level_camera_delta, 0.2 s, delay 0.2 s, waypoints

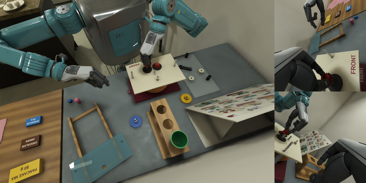R -171 402 267, 49 87 -8, 86 -50 -14, 15, tips 15 26 124, 15 68 125, 7 44 74. L 13 430 397, 0 100 -2, 49 2 87, 3, tips 15 -32 124, 16 -57 126, 7 -44 63. Base. Camera 603, -7 87 49, 100 8 0

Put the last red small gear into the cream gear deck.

R500499500500500500499t500500500i500500500m500500500 L499507500500500499497t501488497i502512496m500500500 B500500500
